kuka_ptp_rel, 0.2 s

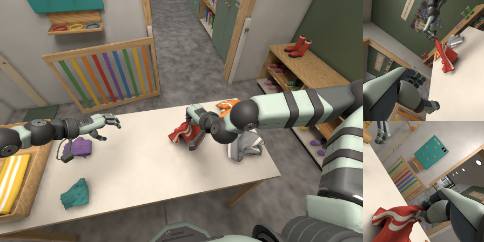R joints 110 46 67 134 47 49 -33, 489 -106 217, 35 11 -93, 89 27 37, 0, tips 13 30 106, 18 44 106, 4 42 107, -11 39 102. L joints 128 60 31 112 2 -16 -93, 499 183 200, 19 -29 -94, -47 81 -35, 53, tips 13 -6 105, 18 -72 106, 4 -72 105, -11 -72 102. Torso joints 747. Base. Head -10 52. Camera 128 -12 693, 60 -11 -79, -17 -99 0

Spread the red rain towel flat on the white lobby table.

R: PTP_REL {A1 3.36, A2 -3.32, A3 3.43, A4 0.70, A5 5.66, A6 -4.80, A7 5.65}
L: PTP_REL {A1 -0.06, A2 -0.02, A3 0.00, A4 -0.01, A5 -0.04, A6 0.02, A7 -0.02}
